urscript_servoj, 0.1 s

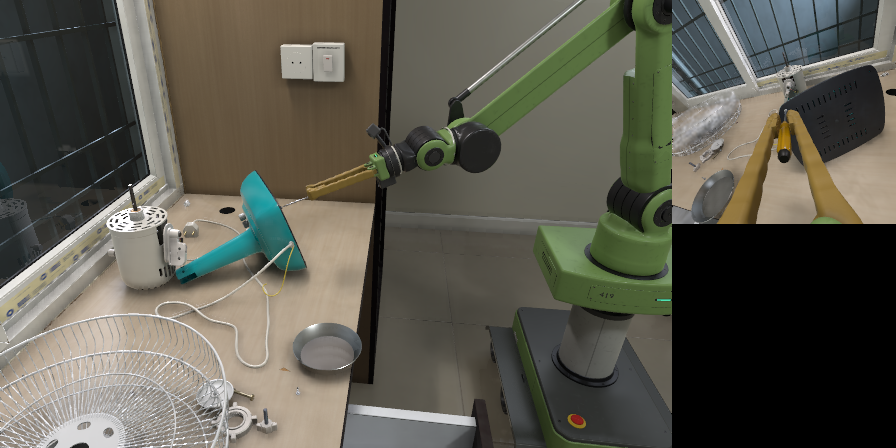R joints 69 18 127 -7 18 -164, 347 -812 206, 30 -90 -31, -95 -27 -13, 10. Torso joints 14. Camera 1252 -644 606, -88 -12 -46, -13 99 0
servoj([1.2038, 0.3173, 2.2161, -0.1253, 0.3121, -2.8589])
rq_move(230)
set_torso([0.014])

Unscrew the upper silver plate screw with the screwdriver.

servoj([1.2068, 0.3172, 2.2173, -0.1038, 0.3117, -2.6954])
rq_move(255)
